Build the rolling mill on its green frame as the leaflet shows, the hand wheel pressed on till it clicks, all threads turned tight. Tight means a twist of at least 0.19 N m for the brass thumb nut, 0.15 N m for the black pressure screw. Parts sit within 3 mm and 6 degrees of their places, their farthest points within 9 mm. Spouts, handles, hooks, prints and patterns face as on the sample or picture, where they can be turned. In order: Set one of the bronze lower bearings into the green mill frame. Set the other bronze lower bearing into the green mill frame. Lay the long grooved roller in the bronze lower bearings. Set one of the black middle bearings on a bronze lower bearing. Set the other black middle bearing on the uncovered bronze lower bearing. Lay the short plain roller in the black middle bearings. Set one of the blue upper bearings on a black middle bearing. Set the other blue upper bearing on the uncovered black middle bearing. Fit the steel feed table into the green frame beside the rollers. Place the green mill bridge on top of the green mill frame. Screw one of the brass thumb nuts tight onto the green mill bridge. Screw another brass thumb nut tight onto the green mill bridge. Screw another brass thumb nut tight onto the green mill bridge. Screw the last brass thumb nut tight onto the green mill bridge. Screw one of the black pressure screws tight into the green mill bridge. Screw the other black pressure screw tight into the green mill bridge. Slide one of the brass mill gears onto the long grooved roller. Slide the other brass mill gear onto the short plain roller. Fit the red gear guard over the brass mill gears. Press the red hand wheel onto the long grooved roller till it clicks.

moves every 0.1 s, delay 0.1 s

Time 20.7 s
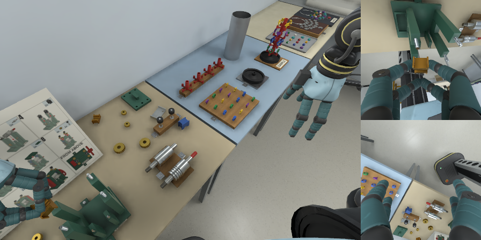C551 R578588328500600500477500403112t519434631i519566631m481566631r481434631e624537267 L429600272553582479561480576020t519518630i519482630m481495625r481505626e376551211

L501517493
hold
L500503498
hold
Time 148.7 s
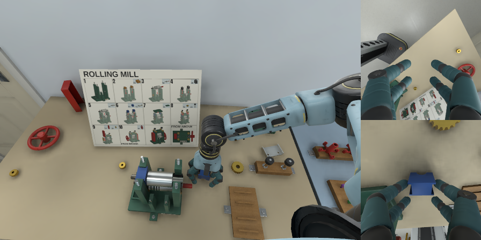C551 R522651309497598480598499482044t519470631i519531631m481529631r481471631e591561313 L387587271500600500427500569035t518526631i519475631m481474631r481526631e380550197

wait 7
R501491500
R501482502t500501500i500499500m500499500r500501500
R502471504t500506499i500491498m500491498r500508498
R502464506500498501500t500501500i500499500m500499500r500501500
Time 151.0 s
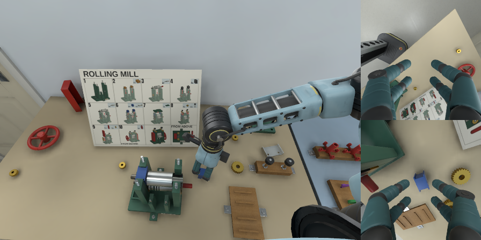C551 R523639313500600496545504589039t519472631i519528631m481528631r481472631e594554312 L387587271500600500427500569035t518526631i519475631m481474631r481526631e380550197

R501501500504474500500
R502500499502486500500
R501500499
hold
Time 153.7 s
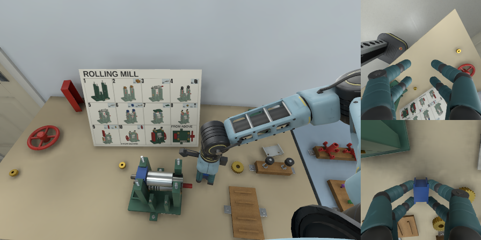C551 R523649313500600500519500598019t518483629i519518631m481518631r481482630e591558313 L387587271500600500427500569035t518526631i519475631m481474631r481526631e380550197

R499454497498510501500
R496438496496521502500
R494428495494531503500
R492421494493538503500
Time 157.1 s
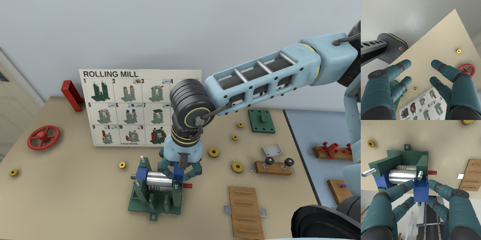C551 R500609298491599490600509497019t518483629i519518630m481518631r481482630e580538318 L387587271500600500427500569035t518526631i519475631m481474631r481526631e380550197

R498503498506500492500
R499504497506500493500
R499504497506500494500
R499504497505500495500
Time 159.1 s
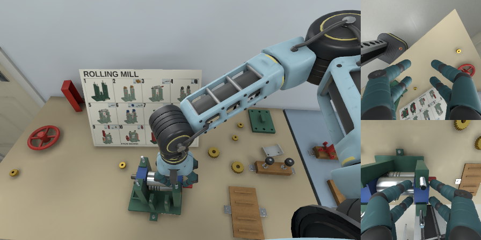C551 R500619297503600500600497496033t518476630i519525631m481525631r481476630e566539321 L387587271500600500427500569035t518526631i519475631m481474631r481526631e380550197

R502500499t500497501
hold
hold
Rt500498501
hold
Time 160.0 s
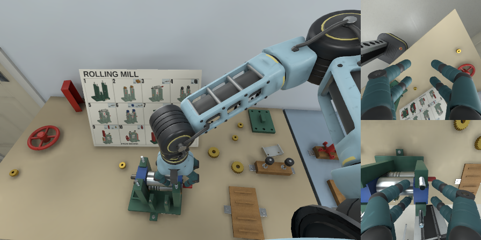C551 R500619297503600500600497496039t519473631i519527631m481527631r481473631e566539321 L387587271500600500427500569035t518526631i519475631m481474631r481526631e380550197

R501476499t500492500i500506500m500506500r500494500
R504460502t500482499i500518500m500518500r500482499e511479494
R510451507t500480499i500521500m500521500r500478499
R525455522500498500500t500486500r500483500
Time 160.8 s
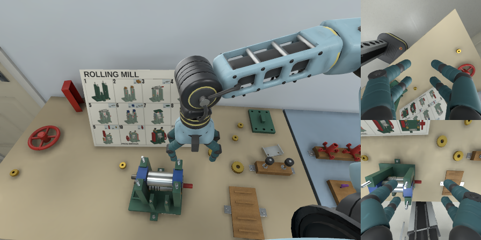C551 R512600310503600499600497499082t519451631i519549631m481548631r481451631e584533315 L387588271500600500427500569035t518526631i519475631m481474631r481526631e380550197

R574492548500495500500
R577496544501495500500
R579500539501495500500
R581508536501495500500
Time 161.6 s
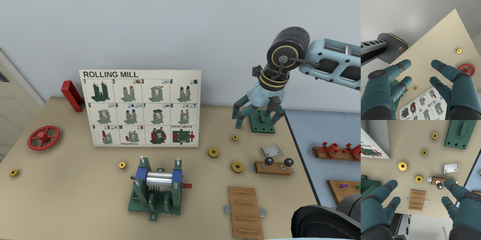C551 R558603336500600499599500511082t519451631i519549631m481549631r481451631e616547289 L387588271500600500427500569035t518526631i519475631m481474631r481526631e380550197

R564561510501495499500
R560566507501495499500
R557567505501495499500
R551561504501495500500
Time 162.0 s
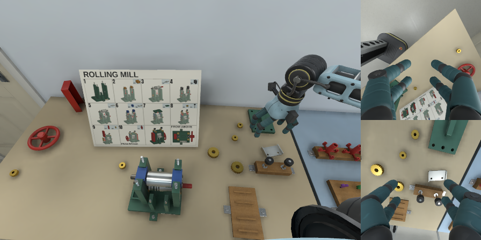C551 R577622340500600499599500516082t519451631i519549631m481549631r481451631e621552280 L387588271500600500427500569035t518526631i519475631m481474631r481526631e379550197

R543551502
R529534501
R516518500501499499500
hold
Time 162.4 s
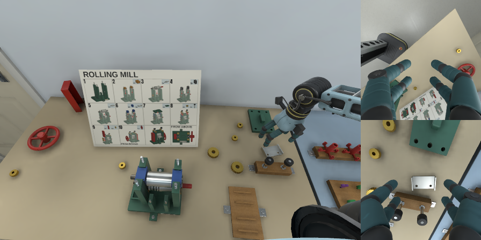C551 R589637341499600499598501520082t519451631i519549631m481549631r481451631e622553278 L387588271500600500427500569035t518526631i519475631m481474631r481526631e379550197

hold
hold
hold
R501505498
R501511498
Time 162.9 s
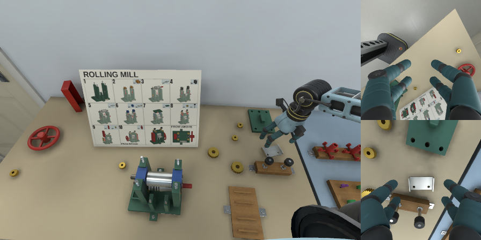C551 R591638342500600500598500520082t519451631i519549631m481549631r481451631e622553278 L387588271500600500427500569035t518526631i519475631m481474631r481526631e379550197

R501519498500499499500
R501524498
R501526498501500499500
R501524498501500499500
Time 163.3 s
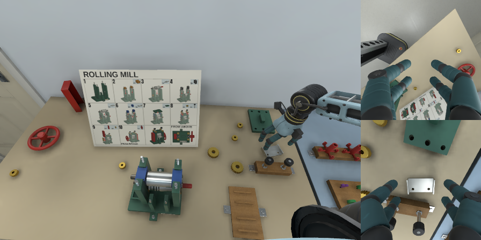C551 R591643341501600500598499521082t519451631i519549631m481549631r481451631e621554280 L387588271500600500427500569035t518526631i519475631m481474631r481526631e379550197

R501522498
R501519498
R501516498
R500512499
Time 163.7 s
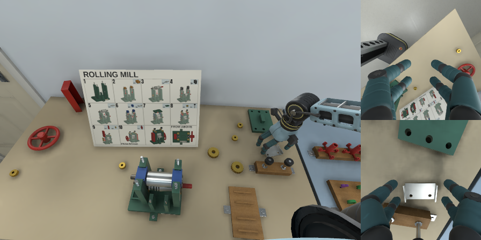C551 R591651341502600500598498521082t519451631i519549631m481549631r481451631e620555283 L387588271500600500427500569035t518526631i519475631m481474631r481526631e379550197

R500508499
Rt500505500i500493500m500494500r500505500
Rt500512500i500487500m500488500r500512500
Rm500488500
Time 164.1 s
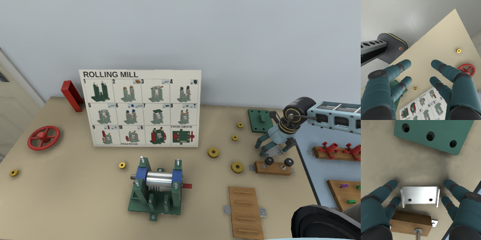C551 R591654341502600500598498521080t519452631i519548631m481548631r481452631e619555285 L387588271500600500427500569035t518526631i519475631m481474631r481526631e379550197

Rt500511500i500488500m500488500r500511500
Rt500512500i500489500m500501500r500498500
Rt500511499i500483498m500480498r500519498
Rt500521494i500467489m500461489r500540490
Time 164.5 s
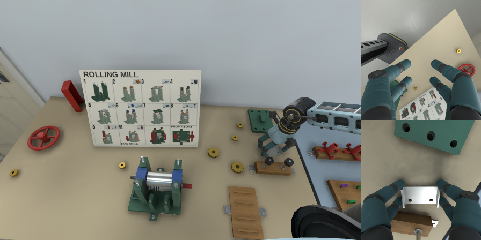C551 R591654341501600500598498521052t519465631i519533631m481541631r481458631e619555285 L387588271500600500427500569035t518526631i519475631m481474631r481526631e380550197

Rt500527489i500457478m500447478r500554478
Rt500521491i500467482
Rt500506498i500491496m500454483r500548483
Rt500483507i500530512m500488500r500514500
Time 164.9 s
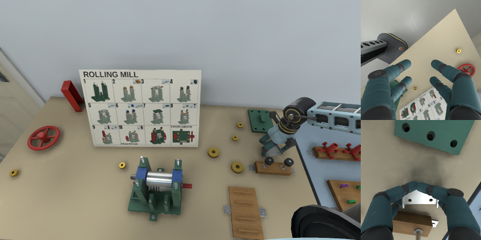C551 R591654341501600500598499521000t519489624i519499619m481539631r481459631e619555285 L387588271500600500427500569035t518526631i519475631m481474631r481526631e379550197

Rm500486500r500517500
Rm500483500r500519499
R500498499m500480499r500522498
R500494499m500478498r500524497
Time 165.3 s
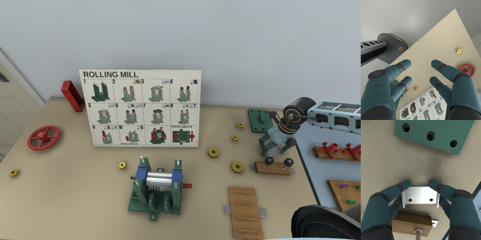C551 R591654341502600500598498521034t519473631i519524630m481540632r481459632e619555285 L387588271500600500427500569035t518526631i519475631m481474631r481526631e380550197

R499486499m500475496r500526496
R495476500500498500500m500473495r500528495
R486467500500496500500m500471495r500530495
R468460501500490501500m500469494r500532494
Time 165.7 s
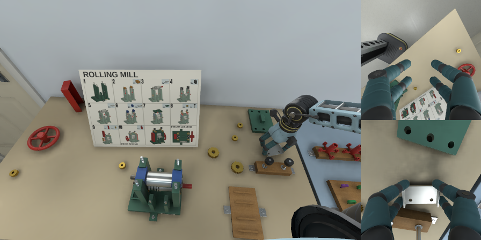C551 R591651341502600500598498521040t519472631i519528631m481540632r481460632e620555283 L387588271500600499427500569035t518526631i519475631m481474631r481526631e379550197

R450458502500485501500m500467493r500534493
R437458501500481501500m500465492r500536492
R430463497500480501500m500463490r500537490
R427471490500479501500m500461489r500539489
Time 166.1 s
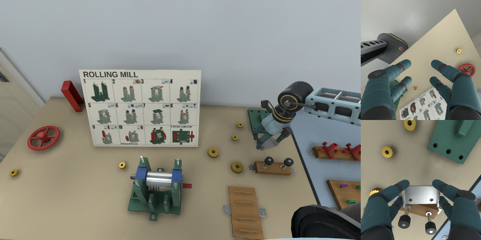C551 R578638342501600501594499534040t519472631i519528631m481540632r481460632e619553284 L387588271500600500427500569035t518526631i519475631m481474631r481526631e379550198

R425480483500479501500m500459488r500541488e479496535
R425490476500478501500m500458487r500543487e475496537
R426501471500479501500m500456485r500544486e471497539
R430512465500479501500m500455484r500546484
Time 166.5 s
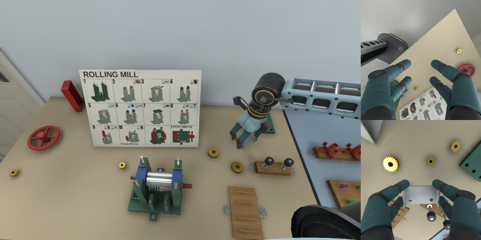C551 R554631337500600501583499555040t519472631i519528631m481540632r481460632e613552294 L387588271500600499427500569035t518526631i519475631m481474631r481526631e380550197

R435523461500479501500m500454484r500547483
R441532457500479502500m500453483r500548483
R448538456500479502500m500451483r500549482
R457537459500482502500
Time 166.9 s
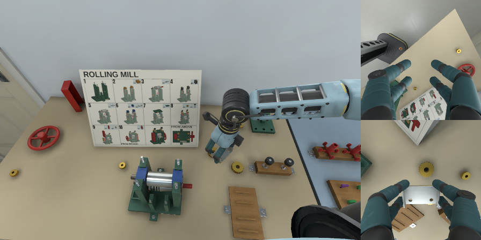C551 R533636326500600502569499573040t519472631i519528631m481540632r481460632e602554306 L387588271500600500427500569035t518526631i519475631m481474631r481526631e380550197

R467531466500486502500
R480520478500491501500
hold
hold
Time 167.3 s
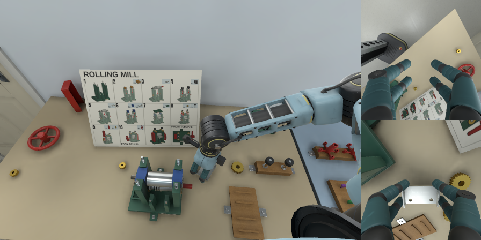C551 R521647315499600502555499583040t519472631i519528631m481540632r481460632e592560313 L387588271500600500427500569035t518526631i519475631m481474631r481526631e380550197

hold
R501500499500500501500
hold
hold
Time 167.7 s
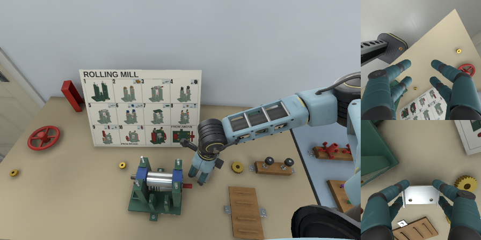C551 R520648314498600501554500584040t519472631i519528631m481540632r481460632e591560313 L387588271500600500427500569035t518526631i519475631m481474631r481526631e380550197

hold
R501501499
R501503499501500501500
R501505499
R501506499501500502500
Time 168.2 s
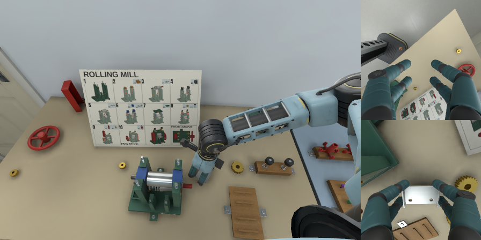C551 R520648314498600502554500584040t519472631i519528631m481540632r481460632e591561313 L387588271500600500427500569035t518526631i519475631m481474631r481526631e380550197

R501506499501500502500
R502506499
R502506499501500501500e500501500
R502506499502500501500e499499501
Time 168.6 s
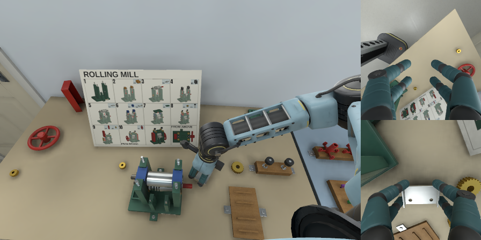C551 R521650314496600503554500584040t519472631i519528631m481540632r481460632e592562313 L387588271500600500427500569035t518526631i519475631m481474631r481526631e380550197

R501507499e498501501
R501507499501500501500
R501507499
R501506499
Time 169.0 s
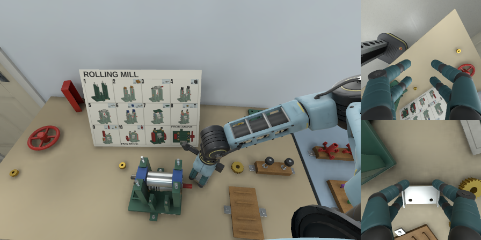C551 R521653314495600504554499584040t519472631i519528631m481540632r481460632e591562313 L387588271500600500427500569035t518526631i519475631m481474631r481526631e380550197

R501505499
R501499499
hold
hold
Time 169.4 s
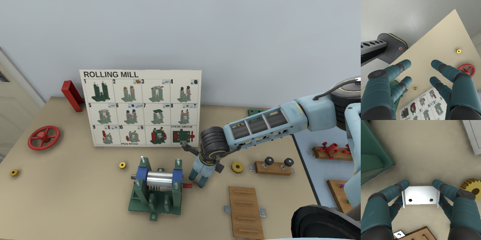C551 R521654314495600504554499584040t519472631i519528631m481540632r481461632e591563313 L387588271500600500427500569035t518526631i519475631m481474631r481526631e380550197

hold
hold
hold
R501500499t500491500i500509500m500458487r500542487
Rt500479500i500521500m500468493r500532493
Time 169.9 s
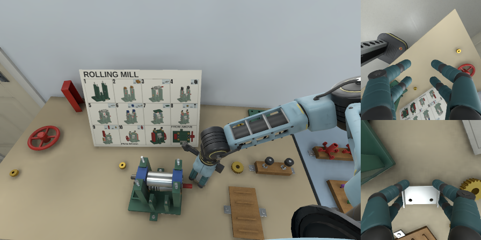C551 R521653314495600504554499584040t519472631i519528631m481540632r481460632e591562313 L387588271500600500427500569035t518526631i519475631m481474631r481526631e380550197

Rm500470494r500530494
Rm500471495r500529495
Rm500473495r500527495
Rm500474496r500526496
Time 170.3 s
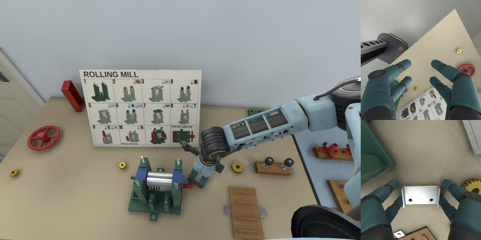C551 R521654314495600504554499584080t519452631i519548631m481540632r481460632e591562313 L387588271500600500427500569035t518526631i519475631m481474631r481526631e380550197

Rm500476496r500524496
Rm500478497r500522497
Rm500479497r500521497
Rm500481497r500519497
Rm500483498r500517498
Rm500484498r500516498
Rm500486498r500514498
Rm500488499r500512499
Rm500489499r500511499
Rm500491500r500509499
Rm500492500r500508499
Rm500494500r500506499
Rm500496500r500505500
Rm500497500r500504500
Rm500499500r500502500
Rm500501500r500501500
Rm500501500r500499500
Rm500502500r500498500
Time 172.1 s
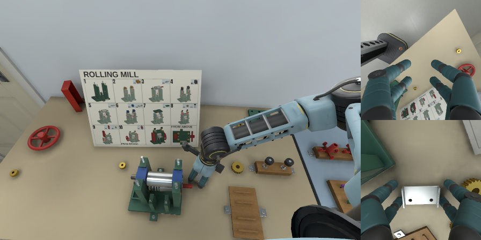C551 R521654314495600504554499584081t519451631i519549631m481542632r481458631e591562313 L387588271500600500427500569035t518526631i519475631m481474631r481526631e380550197

Rm500503500r500497500
Rm500505500r500495500
Rm500505500r500495500
Rr500496500
Rr500497500
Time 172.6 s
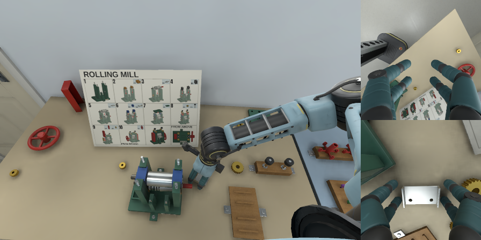C551 R521654314495600504554499584081t519451631i519549631m481548632r481453631e591562313 L387588271500600500427500569035t518526631i519475631m481474631r481526631e380550197

Rm500502499
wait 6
R501493499
R501484499t500499500i500501500r500499500
R502474499
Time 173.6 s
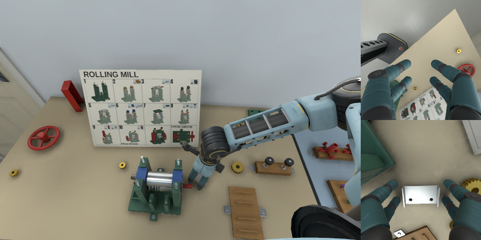C551 R521653314495600504554499584081t519451631i519549631m481549631r481451631e591562313 L387588271500600500427500569035t518526631i519475631m481474631r481526631e380550197

R503468500
R510469504
R519473510499500499500
R528486506498500497500
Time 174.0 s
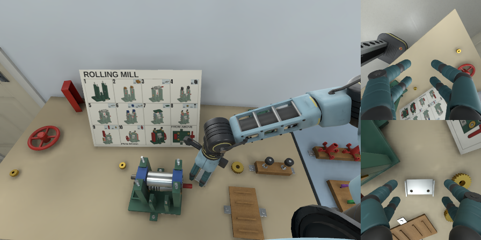C551 R522643315495600504554499584083t519450631i519549631m481549631r481451631e595558311 L387588271500600500427500569035t518526631i519475631m481474631r481526631e380550197

R532498496497500496500
R522505481497500496500
R508506472497500496500
R500504475
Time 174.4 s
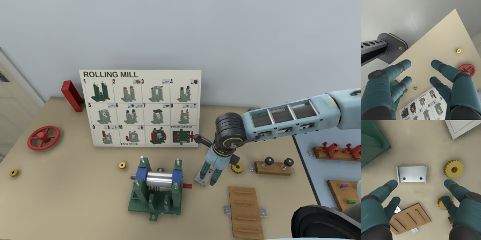C551 R530642313498600501554500584083t519450631i519549631m481549631r481450631e601556307 L387588271500600500427500569035t518526631i519475631m481474631r481526631e380550197

R498502484
hold
hold
hold
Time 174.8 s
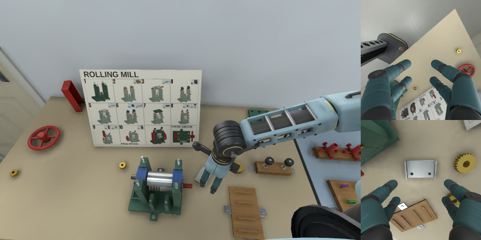C551 R530643308500600500554500584083t519450631i519549631m481549631r481450631e601558307 L387588271500600500427500569035t518526631i519475631m481474631r481526631e380550197

hold
R501508499
R501516499500501500500
R501523499e492507505
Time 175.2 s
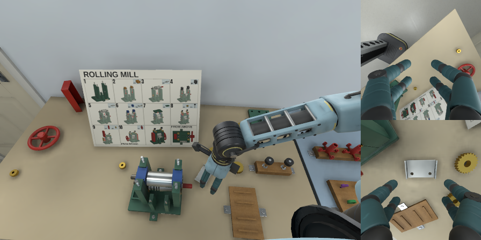C551 R530644308500600500554500584083t519450631i519549631m481549631r481450631e600558307 L387588271500600500427500569035t518526631i519475631m481474631r481526631e380550197

R501525499
R501523499
R501519499
R501512499
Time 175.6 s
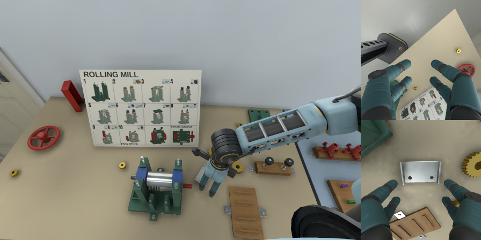C551 R530652308500600500554500584083t519450631i519549631m481549631r481450631e598560309 L387588271500600500427500569035t518526631i519475631m481474631r481526631e380550197

Rt500506500i500494500m500493500r500505500
Rt500512500i500488500m500487500r500511500
R501501499t500512500i500488500m500487500r500511500
Rt500512500i500488500m500487500r500511500
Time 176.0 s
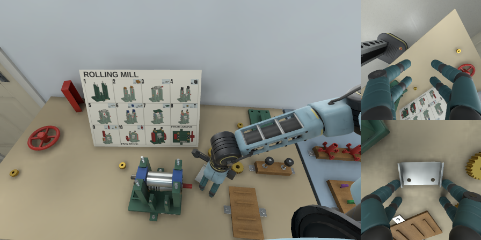C551 R530654308500600500554500584068t519458631i519543631m481542631r481457632e597562309 L387588271500600500427500569035t518526631i519475631m481474631r481526631e380550197

Rt500499500i500501500m500488500r500511500
Rm500495500r500511500
Rm500495500r500505500
Rt500501500i500499500m500499500r500501499
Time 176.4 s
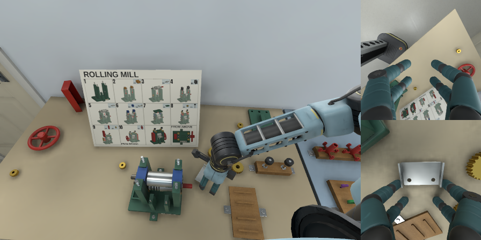C551 R530654308500600500554500584069t519458631i519543631m481531631r481469632e597562309 L387588271500600500427500569035t518526631i519475631m481474631r481526631e380550197

Rt500515498i500478498m500480495r500519495
Rt500528494i500458490m500463485r500537485
Rt500537489i500446479m500455474r500545475
Rt500535490m500469481r500531481
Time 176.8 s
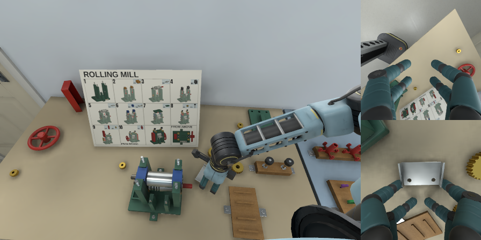C551 R530654308500600500554500584063t519462631i519541631m481507624r481492625e597562309 L387588271500600500427500569035t518526631i519475631m481474631r481526631e380550197

Rt500538487i500443475m500477485r500523485
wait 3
R501492500
R500482500t500537488i500444476
R496466502500502501500
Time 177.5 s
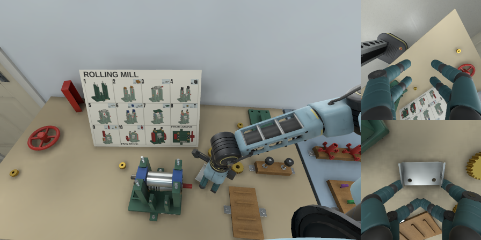C551 R530654308500600500554500584063t518463630i519542631m481504624r481494624e597562309 L387588271500600500427500569035t518526631i519475631m481474631r481526631e380550197

R490451503500505501500t500536489i500444477m500479486r500523485
R482438506500508501500
R476430509501511500500e492474509
R472426511501512500500e485471512 Le500500501
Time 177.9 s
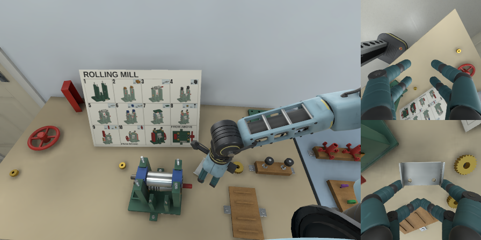C551 R527640309499600500558500582063t518463630i519542631m481504624r481494625e599557308 L387588271500600500427500569035t518526631i519475631m481474631r481526631e380550197

R470424511501513500500e479468514
R470423511500513500500i500445477r500522485 Le500499501
R470423511500513500500
R470423510500513500500
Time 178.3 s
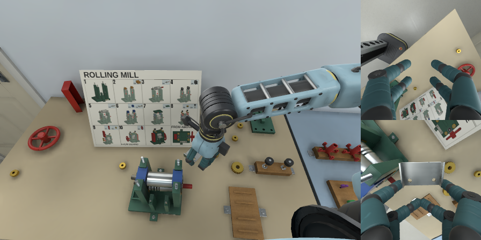C551 R518618313499600501569499573063t518463630i519542631m481504624r481494625e594548312 L387588271500600500427500569035t518526631i519475631m481474631r481526631e380550197

R470423511501513500500t500535490i500446478m500479486r500521486e470467510
R470423511501514500500e469465508
R469423510501514501500e467463505
R466424504500514501500e464462503
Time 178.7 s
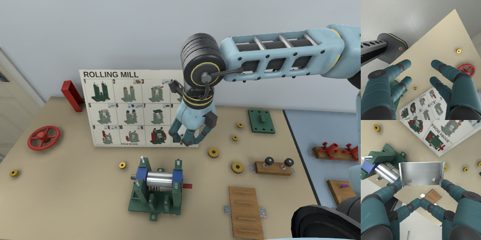C551 R509593317500600502578499562063t518463630i519542631m481504624r481494625e585538315 L387588271500600500427500569035t518526631i519475631m481474631r481526631e380550197

R464428496500515501500
R459438479501516501500
R456452462501516501500
R456470447501516501500
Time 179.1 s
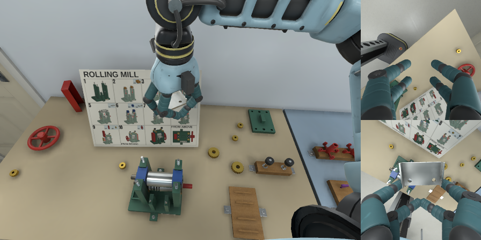C551 R497570316500600502588499548063t518463630i519542631m481504624r481494625e573526316 L387588271500600499427500569035t518526631i519475631m481474631r481526631e380550197

R458488437501515501500
R465509433501516501500
R473527434501516501500
R485547442500516501500e467496496
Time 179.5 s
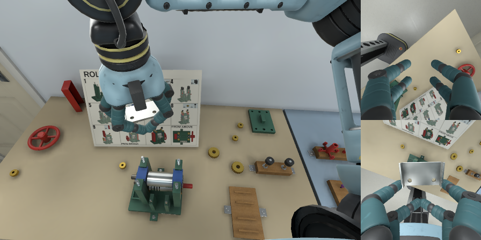C551 R484564299500600504595499532063t518463630i519542631m481504624r481494625e558517314 L387588271500600500427500569035t518526631i519475631m481474631r481526631e380550197

R495560451500515501500e474502499
R504570461500515502500e479508502
R510575468500514502500e481513504
R513578471500513502500e478516504
